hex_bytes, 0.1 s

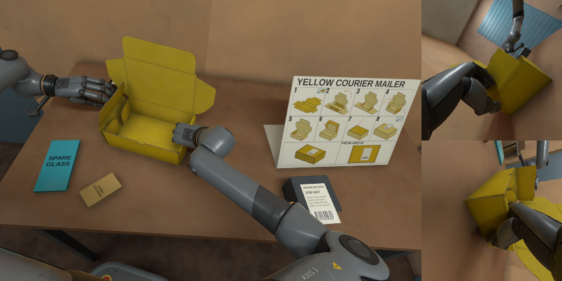R -6 626 470, 15 78 60, -97 -1 24, 5, tips 16 37 123, 25 59 124, 6 58 123, -14 59 121. L -284 560 546, 74 64 20, -67 71 23, 42, tips 17 -17 123, 26 -75 124, 6 -76 124, -15 -77 121. Base. Camera 654, 9 80 60, 99 -11 0

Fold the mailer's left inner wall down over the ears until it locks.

800800800800800800FFF8008008008008008008008008008008008008257AB87F7978308318E9800800800800800800800800800800800800800800800
